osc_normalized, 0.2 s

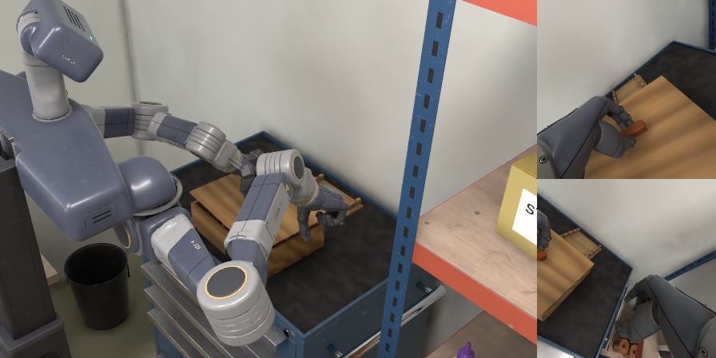R 403 -312 212, 0 0 -100, 100 0 0, 23, tips 15 20 124, 15 73 126, 7 43 74, -10 40 66, -21 39 59. L 453 -59 120, 5 -1 -100, -100 1 -5, 13, tips 15 -32 124, 24 -59 126, 6 -60 125, -10 -43 56, -22 -42 51. Base. Camera -350 -1043 1090, 53 62 -58, 76 -65 0

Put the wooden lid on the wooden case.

[0.000, 0.000, 0.000, 0.000, 0.000, 0.000, 0.53, 0.000, 0.000, 0.000, 0.000, 0.000, 0.000, 0.000, 0.000, 0.000, 0.000, 0.000, 0.000, 0.000, 0.000, 0.000, 0.002, 0.005, -0.022, -0.015, 0.005, 0.014, 0.99, 0.000, 0.000, 0.000, 0.000, 0.000, 0.000, 0.000, 0.000, 0.000, 0.000, 0.000, 0.000, 0.000, 0.000, 0.000, 0.000, 0.000, 0.000]
